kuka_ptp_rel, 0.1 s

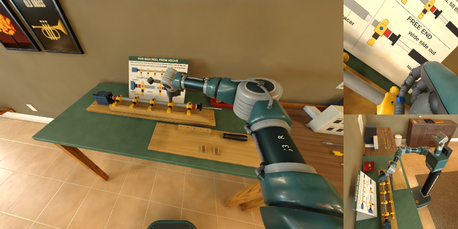R joints 96 15 -103 68 65 -67 72, 711 -1 95, 0 0 -100, 98 -18 0, 2, tips 18 34 106, 19 57 108, 6 45 64, -10 43 57, -22 41 52. Torso joints 655. Base. Head 0 44. Camera 136 -2 530, 72 0 -70, 0 -100 0

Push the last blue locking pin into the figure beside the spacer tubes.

PTP_REL {A1 -0.04, A2 -0.04, A3 -0.01, A4 -0.11, A5 0.01, A6 0.05, A7 -0.05}
GRIP(0.2)
SET_thumb({thumb_x 0.8, thumb_y 1.4, thumb_z -0.5})
SET_index({index_x 0.2, index_y -1.0, index_z -0.2})
